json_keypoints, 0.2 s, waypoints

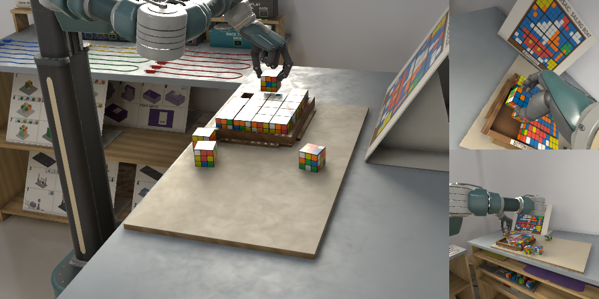R 484 41 104, -1 0 -100, 100 4 -1, 38, tips 15 20 124, 23 73 125, 6 73 125, -10 42 56, -22 41 51. Base. Camera 942 -1360 657, -35 82 -46, 93 36 -6
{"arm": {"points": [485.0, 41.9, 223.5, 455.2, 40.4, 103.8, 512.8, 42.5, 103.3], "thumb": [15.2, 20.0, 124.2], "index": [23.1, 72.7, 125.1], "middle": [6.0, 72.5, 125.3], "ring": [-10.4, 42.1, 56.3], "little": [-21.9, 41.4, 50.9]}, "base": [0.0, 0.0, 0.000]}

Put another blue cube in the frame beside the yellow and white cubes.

{"arm": {"points": [484.6, 39.2, 209.5, 463.1, 39.0, 89.5, 506.3, 40.1, 89.6], "thumb": [14.2, 31.1, 122.2], "index": [22.6, 67.3, 124.1], "middle": [5.6, 66.4, 124.0], "ring": [-10.6, 42.3, 56.2], "little": [-21.2, 40.7, 51.4]}, "base": [0.1, -0.5, 0.000]}
